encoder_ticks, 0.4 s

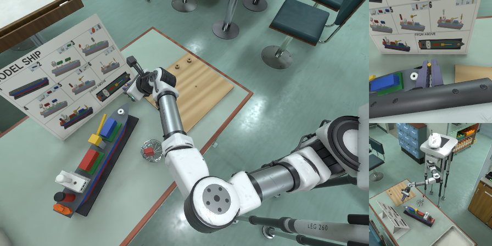R joints -48 103 97 105 126 53 -71, 904 -45 1031, 76 -6 -64, -7 -100 1, 6. Torso joints 672. Base. Camera 556 268 1625, 13 -40 -91, -92 -38 3
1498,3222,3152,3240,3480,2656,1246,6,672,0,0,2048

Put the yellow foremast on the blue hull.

1460,3224,3161,3198,3471,2652,1257,0,672,0,0,2048
